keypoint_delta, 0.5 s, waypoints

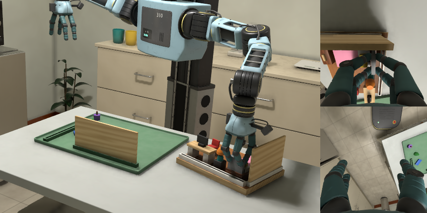R -374 283 1750, 0 100 0, 63 0 -78, 112, tips 19 -66 131, 19 66 131, -19 66 131, -19 -66 131. L 248 501 1120, -1 100 0, -71 0 -70, 3, tips 19 9 131, 19 -10 131, -19 -10 131, -19 9 131. Base. Camera 577, 2 31 95, 100 -6 0

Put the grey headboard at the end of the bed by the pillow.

R500500500500500500500500500 L500507500503500503497500497t500488494i500521489m500520490r500481490 B500500500
